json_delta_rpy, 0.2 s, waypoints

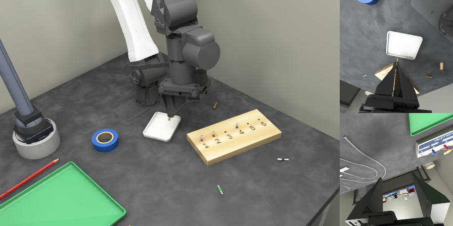R 315 -296 123, 59 3 -81, 13 98 13, 75. L 202 251 63, 16 -6 -98, -37 92 -12, 3. Camera 713 -217 631, -57 52 -64, 70 72 -4

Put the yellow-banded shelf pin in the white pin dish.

{"right": {"position": {"x": 0.0, "y": 0.1, "z": 0.0}}, "left": {"position": {"x": -20.5, "y": -5.0, "z": -10.2}, "rotation": {"roll": -0.6, "pitch": 2.8, "yaw": 1.2}, "grip": 0.00}}
